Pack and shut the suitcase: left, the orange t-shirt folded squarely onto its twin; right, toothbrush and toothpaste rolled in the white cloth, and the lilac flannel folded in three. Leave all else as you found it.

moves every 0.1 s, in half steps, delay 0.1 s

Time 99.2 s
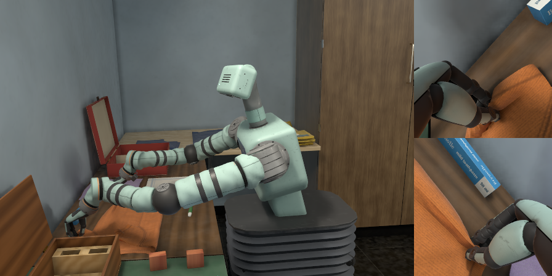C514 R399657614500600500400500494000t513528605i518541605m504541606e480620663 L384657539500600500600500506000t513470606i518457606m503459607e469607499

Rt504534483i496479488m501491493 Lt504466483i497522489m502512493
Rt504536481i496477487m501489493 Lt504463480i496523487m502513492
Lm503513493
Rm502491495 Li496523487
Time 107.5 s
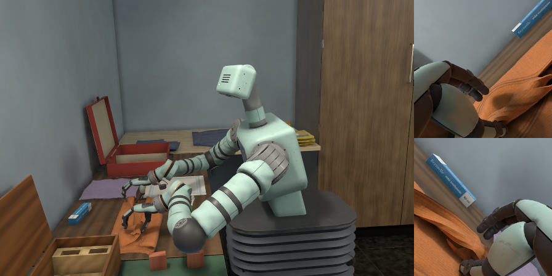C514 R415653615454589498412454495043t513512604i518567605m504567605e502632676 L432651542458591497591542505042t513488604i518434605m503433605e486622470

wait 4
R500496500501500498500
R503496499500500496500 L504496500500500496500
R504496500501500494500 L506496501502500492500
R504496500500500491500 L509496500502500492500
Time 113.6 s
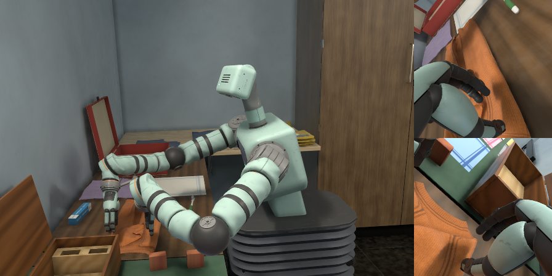C514 R419643529501600500501500400036t512515604i518563605m504564606e465608606 L449645526500600500519500402036t513485604i518436605m503436605e500610449

R503532481 L497530496500514500500
R505536487499498502500 L497526496500512500500
R504532493499498502500 L498520499500510500500
R504520497499498502500 L500514500499506502500
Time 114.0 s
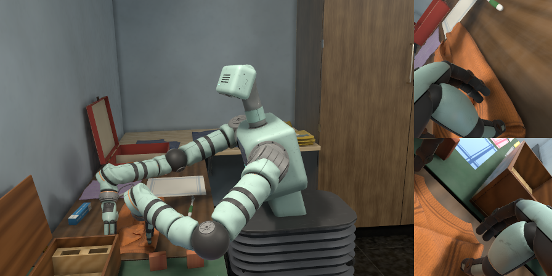C514 R419651524501600500505500400036t512515604i518563605m504564606e467607598 L448652525500600501508501400036t513485604i518436605m503436605e500614450

R504506500
hold
R504496504
hold
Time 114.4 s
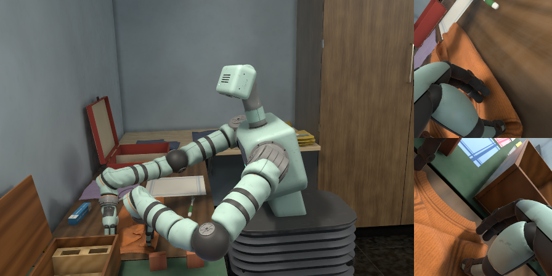C514 R419653523500600500506500400036t512515604i518563605m504564606e468608596 L448653524499600500506500400036t513485604i518436605m503436605e500615451

hold
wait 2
R504494504 L503496504
R505494507
hold
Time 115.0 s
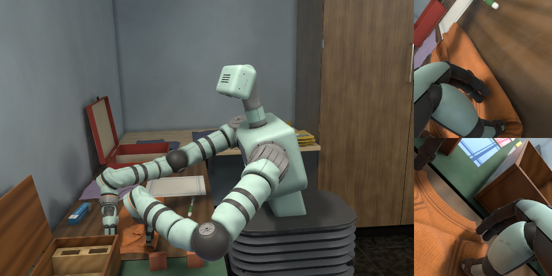C514 R419653524500600500506500400036t512515604i518563605m504564606e468609597 L448653525499600500506500400036t513485604i518436605m503436605e500615451

hold
hold
R503500504 L501500503
R504508504 L501508503
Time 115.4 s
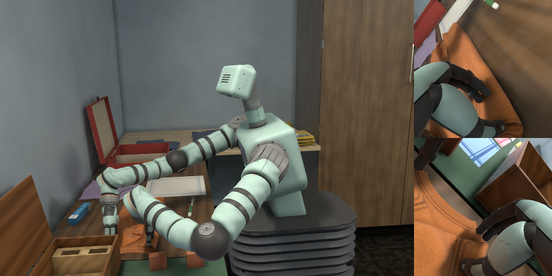C514 R419654524500600500506500400036t512515604i518563605m504564606e468609597 L448653525499600500506500400036t513485604i518436605m503436605e500615451

R504512506 L503514504
R503512508 L502512505
R504512506 L502510505
R504510504 L501510503
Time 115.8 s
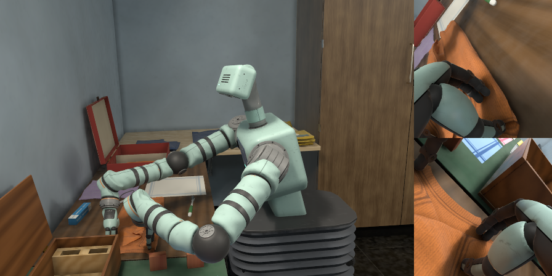C514 R419657525500600500506500400036t512515604i518563605m504564606e469610597 L448657525499600500506500400036t513485604i518437605m503437605e500617452

R504508504 L502510501
R503506504t501499501 L502506501i500499501m500499501
R501504503t502499501
Rt503499501 L500504500
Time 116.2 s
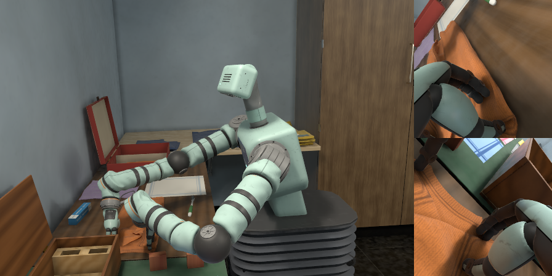C514 R419657525500600500506500400036t511516604i518563605m504564605e469610597 L448657525499600501506501400035t513485604i517438605m503437605e500618452

Lt500500501i500498501m500498501
R502502505t503499501
Li500497501
Rt503498501 Lm500497501
hold
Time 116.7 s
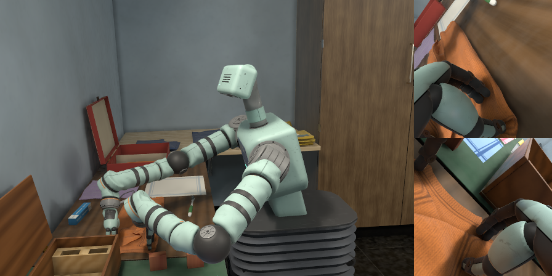C514 R419657525500600500506500400035t512516605i518563605m504564605e469610597 L448657525499600501506501400035t513485605i517437606m503437605e500618452

Rt504497500
Li501496500
Rt502505500i500496500m500495500 L501504503t500494500i500506500m500504501
R502502505t501505500 L500504504
R503502508t500504500i500496500m500494500 L501504507t500493500m500505500
R503504508t500505500i500496500m500494500 L501504507t500494500i500507500m500506500
R503502508t500504500i500496500m500494500 L501504507498500499500t500494500i500507500m500505500
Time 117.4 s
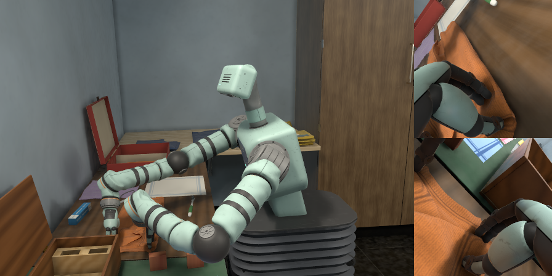C514 R419657526500600500506500400027t512519604i517559605m504559606e468610598 L448657527499600501506501400025t513479605i517442606m503442605e499618453

R503502508t500504500i500496500m500494499 L501504507t500494499i500507499m500505500
R502504510t501504500i500496500m500494499 L501504507t500493499i500507499m500505500
R502504510t501504500i500496500m500494500 L501502507t500494499i500507499m500505500
R503504508t501503500i500496500 L501502507i500505500m500504500
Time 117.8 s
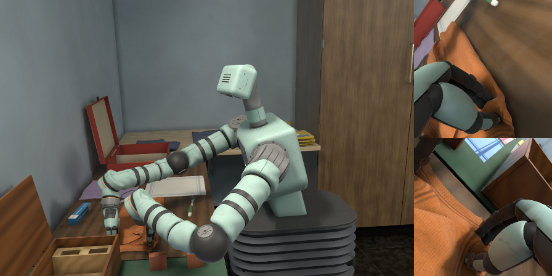C514 R419657527500600500506500400018t512523604i517555605m504553605e468611599 L448657528500600501506501400013t513474605i517448605m503447605e499618453

R503504508t500503500i500496500m500495500 L501504507t500496500i500505500m500505500
R502502510t500503500i500495500m500494499 L501504507t500496500i500505500m500504500
R502504510t501503500i500495500 L501504507t500495500i500505500m500504500
Rt501503501i500495500m500494500 L501504507t500494500i500505500m500504501
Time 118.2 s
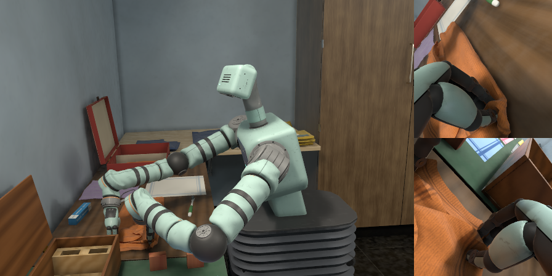C514 R419657528500600500506500400010t512527604i517551605m504548606e468612601 L448657530499600501506501400004t512471605i517455605m503453605e498618454

R501502507t501503501i500495500m500495500 Li500505499m500504500
Rt501504500i500495500m500494500 Lt500497499i500505499m500504501
Rt500506500i500494500m500499499 Lm500505500
Rt500503500i500493499 Lt501495498i500502499m500503500
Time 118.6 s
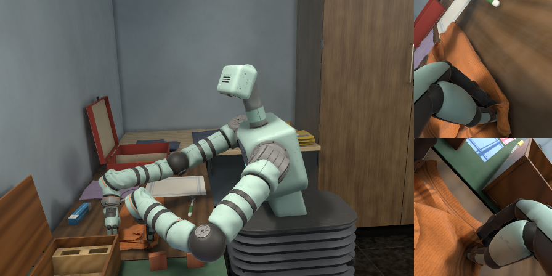C514 R419656528500600500506500400005t512529605i518547606m503545607e468612602 L448657530499600500506500400001t512471606i518458605m503457605e497618455

Ri500493498 Lt502481494i499509496m500503497
Rt501509497m500494498 Lt504469487i498516492m501506495
Rt502522492i498486494m501489496 Lt505461480i497523488m501509494
Rt504533484i497480490m501486494
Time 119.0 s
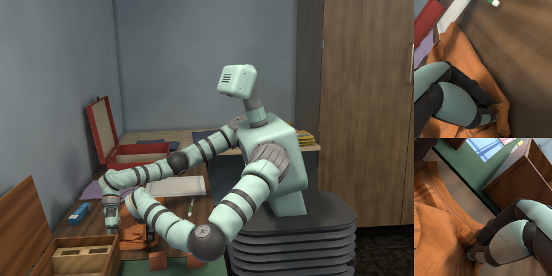C514 R419656528500600500506500400003t512529605i518543606m503545606e468612602 L448657530499600500506500400000t512470605i518458605m504459604e497618455

R502506505t505537480i498477487m501485492
Li497523487
hold
hold
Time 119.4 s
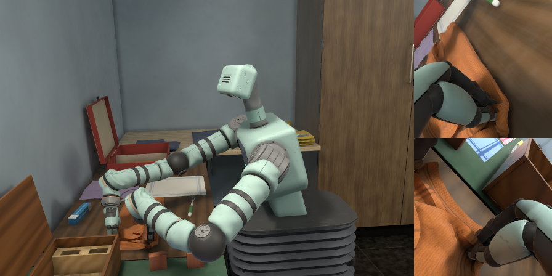C514 R419656528500600500506500400001t512530605i518543606m504544607e468612602 L448657530499600500506500400000t512470605i518458605m505459605e497618455

R503492504 L499492502496500498500
R502480505498500499500 L499480502495500497500
R501470507494500499500 L500468504494500499500
R504462509494500499500 L503462508494500499500
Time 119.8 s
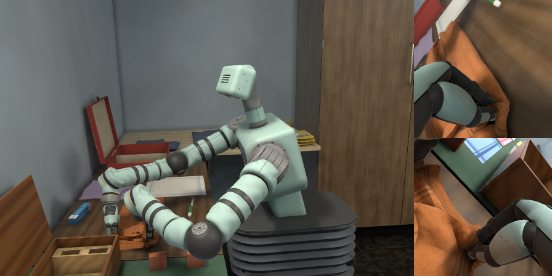C514 R418653529500600498506498400000t512531605i518542605m504544607e467612604 L448653530501600497506497400000t512469605i518458605m505459605e495615455

R505456512494500499500 L503458513494500499500
R504454515491498500500 L503454517494500499500
R502452523491498500500 L500452522491500500500
R502452528492500498500 L498452526491500500500
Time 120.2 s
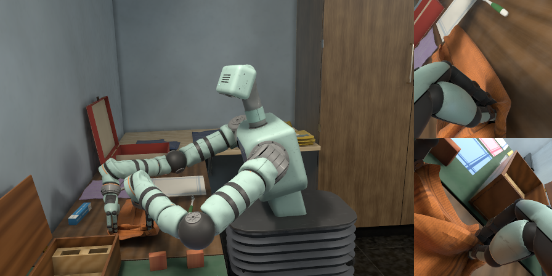C514 R419644532500600492506492400000t511531605i518542605m504544607e466612609 L448644534501600492506491401000t512469605i518458605m505459605e489608457

R500452531490500497500 L500450531492500498500
R500452536489500499500 L501450538491500500500
R500454540491500500500 L501454543491502500500
R501458543491500500500 L500458545491500500500
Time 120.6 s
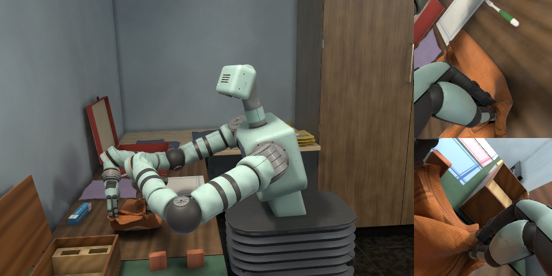C514 R418634539501599485506485401000t511531605i518542605m504544607e464612618 L447634541501599485505485401000t512469605i518458605m505459605e481600463

R500462545492500498500t506535481 L498462544491500500500
R499466542492500498500 L498468544492500498500
R500472540492500498500 L499474542494500499500
R499478538494500499500 L501476538496500500500
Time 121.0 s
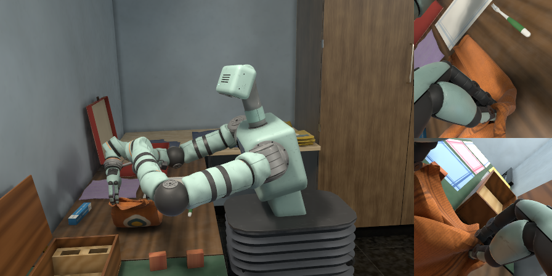C514 R418627547501598480505480402000t511531605i518542605m504544607e464612624 L447627549502598479505479402000t512469605i518458605m505459605e476595470

R500480531496498500500 L500480531496500500500
R502486523496498500500 L501486525496500500500
R502492514 L502492514497500501500
R502496505
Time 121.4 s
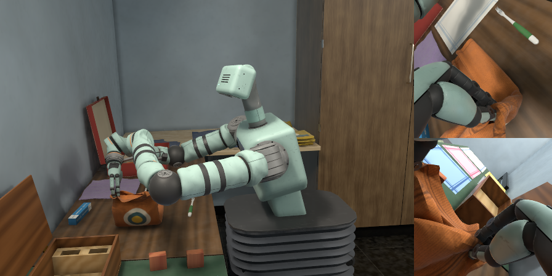C514 R417624553502597476506476403000t511531605i518542605m504544607e464612630 L446624556502597475505475403000t512469605i518458605m505459605e471590478

hold
hold
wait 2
R503498499
R501498498
